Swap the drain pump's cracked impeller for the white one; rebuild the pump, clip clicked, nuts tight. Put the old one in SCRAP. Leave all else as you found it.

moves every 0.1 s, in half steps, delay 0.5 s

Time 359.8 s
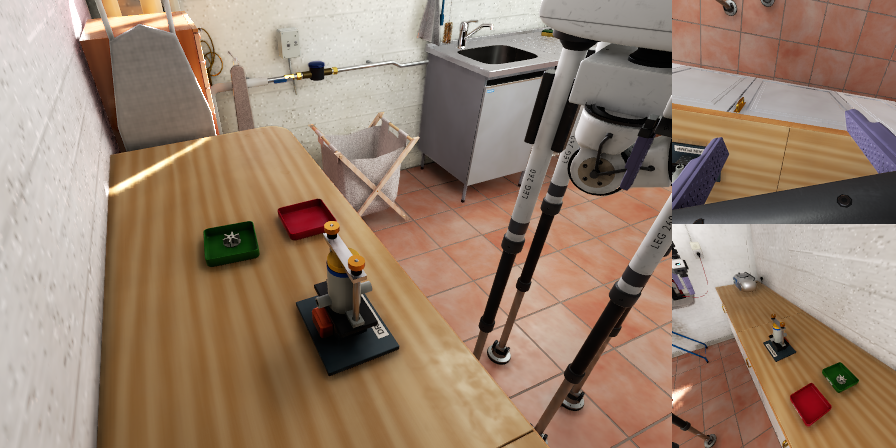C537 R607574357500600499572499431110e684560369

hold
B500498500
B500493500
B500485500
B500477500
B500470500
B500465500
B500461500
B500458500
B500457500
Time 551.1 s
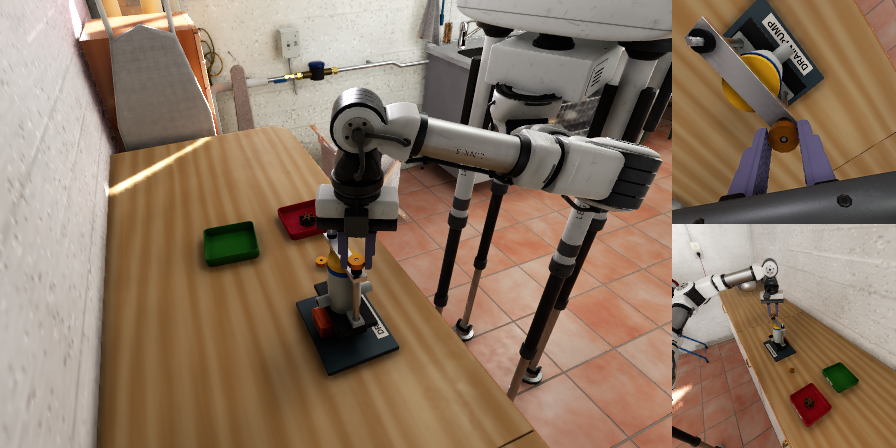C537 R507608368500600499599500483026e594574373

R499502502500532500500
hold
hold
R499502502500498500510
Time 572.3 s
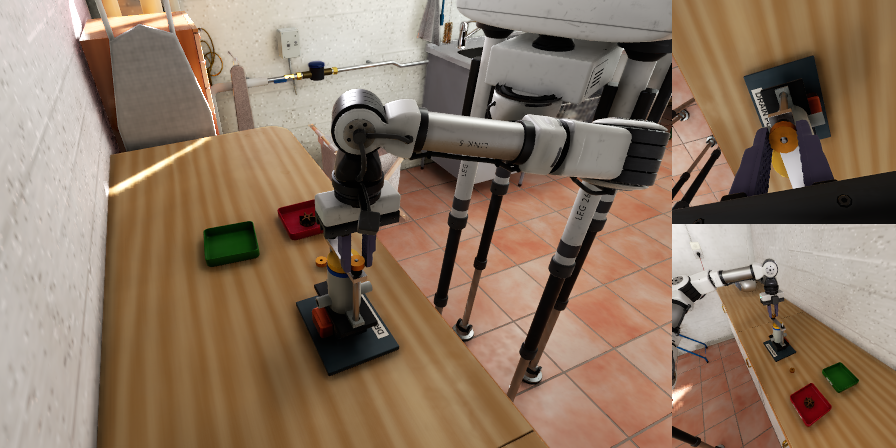C537 R507609369500600500403499476024e595568376

R500514500498622499500
R500516500498620499500e503504499
R500516500501620498500e504502500
R500518500501620498500e503510497
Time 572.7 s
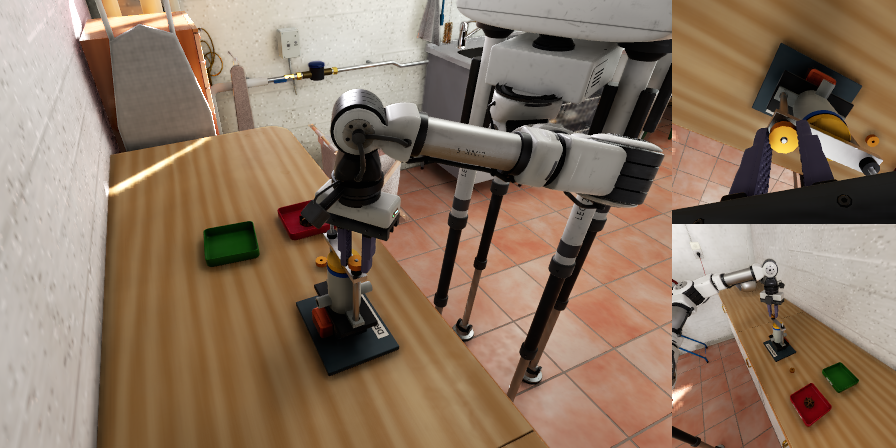C537 R507609368500600500417500555024e594573374

R500518500501620498500e503502499
R500520500499616497500e504502500
R500520500499608497500e503512497
R500520500501590498500
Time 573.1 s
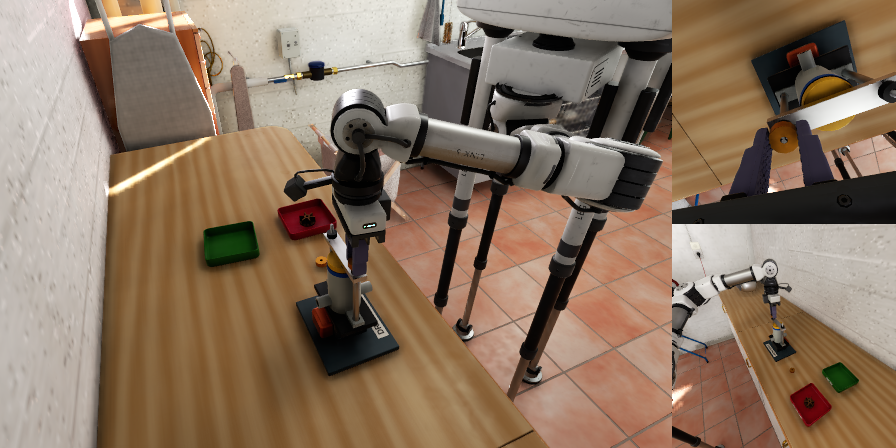C537 R507609369499600499485501599024e594573374

R500520500501574498500
R500520500501564498500e502496501
R500520500501558498500e507490503
R500520500501538498500e506494502
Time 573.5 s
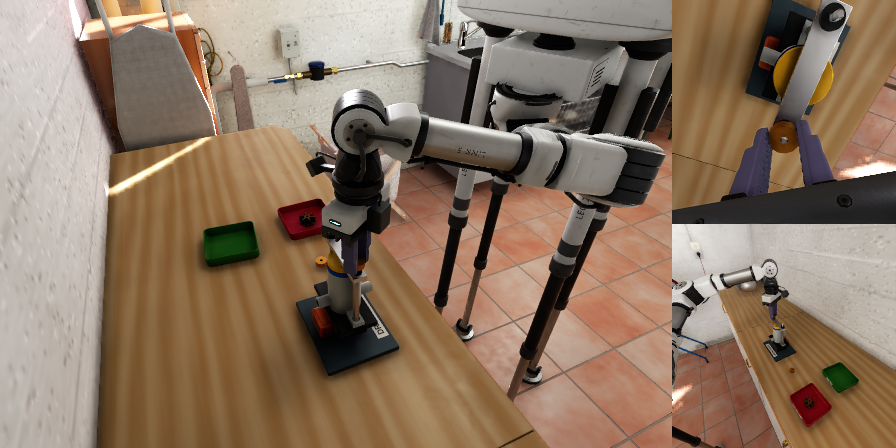C537 R507609369499600499562501578024e594572374

R500520500501518498500
hold
hold
R500520500501516498500
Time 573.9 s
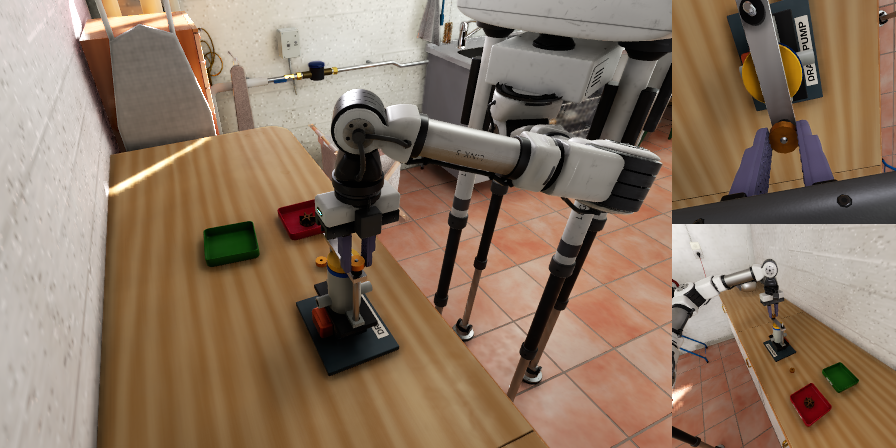C537 R507609369499600499594501534024e594574373

R500520500501530498500
R500520500501538498500
R500520500501536498500
R500520500501526498500
